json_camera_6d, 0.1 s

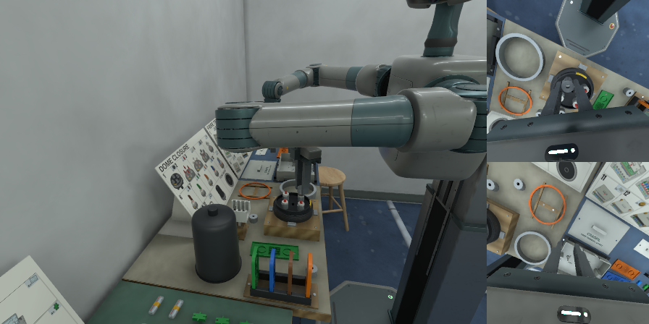R 130 -63 1170, 4 91 41, -12 -41 91, 30. L 207 94 916, 4 91 41, 35 37 -86, 29. Base. Camera 601, -4 -91 -41
{"right": {"position": [0.130, -0.063, 1.170], "rotation": [-0.992, 0.085, -0.094, -0.121, -0.407, 0.905], "gripper": 0.030}, "left": {"position": [0.207, 0.094, 0.916], "rotation": [0.935, -0.184, 0.305, 0.353, 0.371, -0.859], "gripper": 0.029}, "base": [0.000, 0.000, 0.000]}

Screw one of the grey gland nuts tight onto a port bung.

{"right": {"position": [0.130, -0.063, 1.170], "rotation": [-0.992, 0.085, -0.094, -0.121, -0.408, 0.905], "gripper": 0.030}, "left": {"position": [0.207, 0.098, 0.917], "rotation": [0.933, -0.183, 0.309, 0.357, 0.375, -0.856], "gripper": 0.018}, "base": [0.000, 0.000, 0.000]}
